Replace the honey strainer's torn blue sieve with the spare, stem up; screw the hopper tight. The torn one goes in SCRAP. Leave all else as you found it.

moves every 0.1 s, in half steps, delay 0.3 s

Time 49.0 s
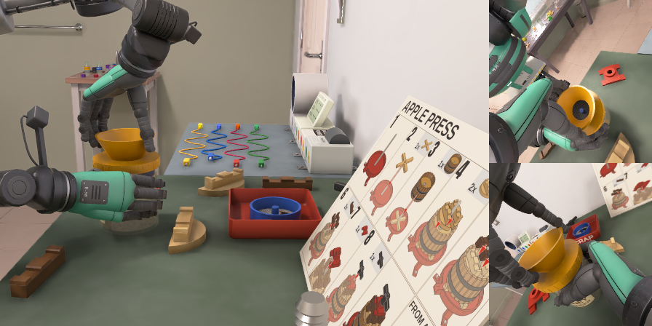C517 R453571455510533594599501489096t515489623i521600626m504598626r488598622l473595607e369568349 L450551453502600499587498451086t515510624i522404625m504413626r488416621l472414610e429490507

Ri500499500m500502500r500503500l500504498e508494494 L498498501t499502499i499499500m500497500r500496500
R497496495500496500500t499497499i500506497m500509499r500510499l499511494 L498494501t499508496i500489498m500488500r500487500l500489496
R497490484500496500500t500495496i500513491m500514495r500515495l499516490e504486480 L500486500500500500500t500515492i500482493m500478496r500477499l500480490
R497480470500496500500t500493494i500517487m500514493r500512494l500514491e495484474 L500472500t501516491i500484492m500476492r500477495l500476486
R497476460t501496496i500510492r500508495l500509494e485482472 L500456500t499509494i499493495m500483493r500484495e493474499
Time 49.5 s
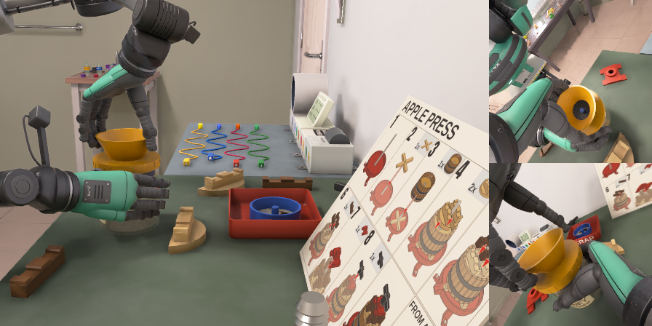C517 R453571455509534594600500490096t515481620i521605624m504601626r488601622l473597606e371566347 L450551453502600499588498453092t516512622i522400625m504410626r488413621l472412610e429490508

R495472452t500499499i500502499l500504497e480478467 L500444500t499503498i500497497r500490495e489460496
R494470450t502501501i500497503e480474465 L500442500t499498501i500498497r500494497e489456494
R494472450t500501501i500497503e482470462 L500444500t500496502e489466496
R495472452t500501501r500501500 L500444500t500496502e489470496
R497478464i500499501 L500454500t502496502
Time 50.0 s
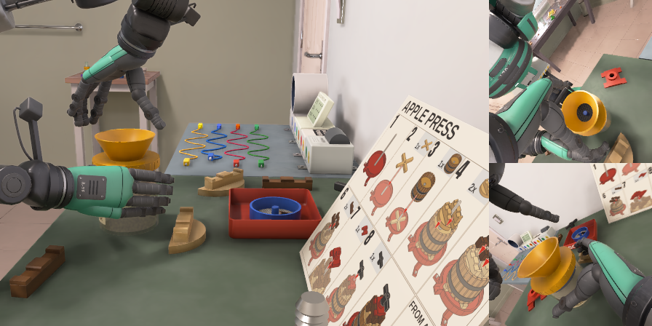C517 R453566447507534594600500493096t515475615i521620614m504617619r488617615l472613596e369562340 L450543453502600499588498453096t515530613i521386620m504383619r487385617l472388597e427485508

R498488481t500501500 L500476500
Lt500499501
hold
R501500502
hold
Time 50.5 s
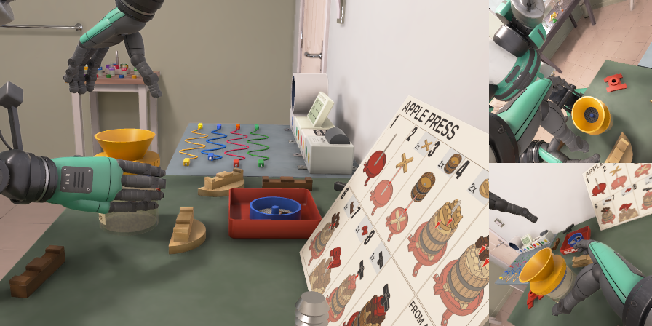C517 R452560437507534594600500493096t515476617i521617618m504617619r488618615l472615595e366554332 L450531453502600499588498452096t516523616i521383617m504382619r487382615l472387596e425478507

hold
R501500502
hold
hold
hold
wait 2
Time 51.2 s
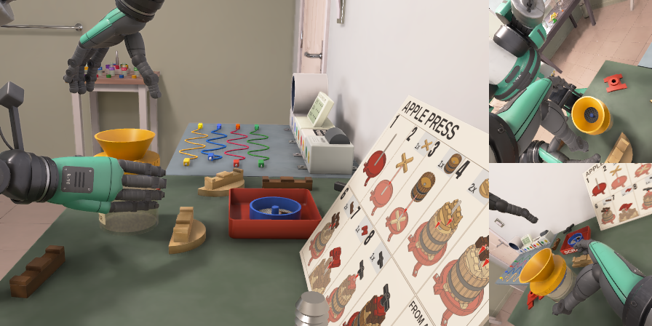C517 R452560437507534594600500493096t515477617i521617618m504617619r488618615l472615595e366555332 L450531453502600499588498452096t515523617i521383617m504382619r487382615l472387596e425478507

hold
hold
hold
hold
hold
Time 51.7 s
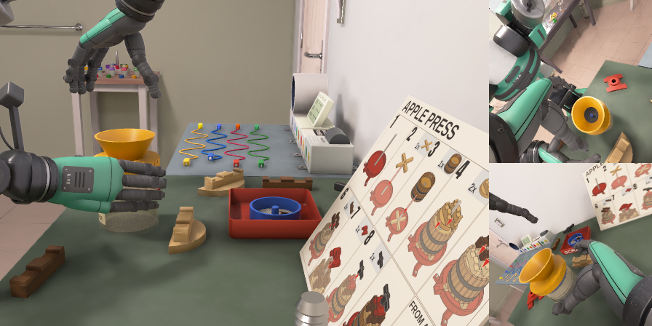C517 R452560437507534594600500493096t515477617i521617618m504617619r488618615l472615595e366555332 L450531453502600499588498452096t515523617i521383617m504382619r487382615l472387596e425478507

hold
hold
hold
hold
hold
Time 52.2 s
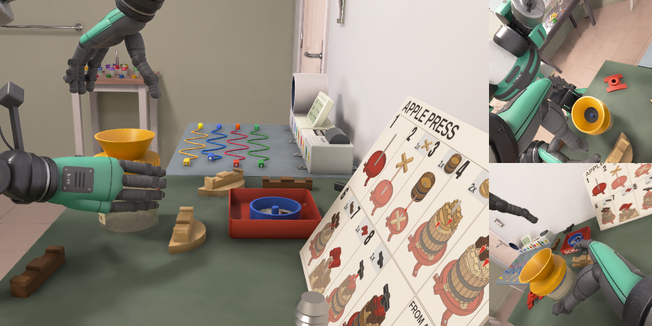C517 R452560437507534594600500493096t515477617i521617618m504617619r488618615l472615595e366555332 L450531453502600499588498452096t515523617i521383617m504382619r487382615l472387596e425478507

done
